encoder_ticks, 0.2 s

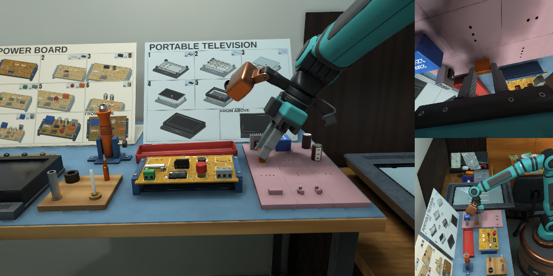R joints 2 5 111 34 65 -99, 688 92 26, 6 50 -86, -99 13 0, 28. Camera 59 294 283, 94 -12 -33, -13 -99 -2
2070,2105,3307,2433,2792,919,28

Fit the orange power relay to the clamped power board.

2070,2106,3308,2433,2791,918,20
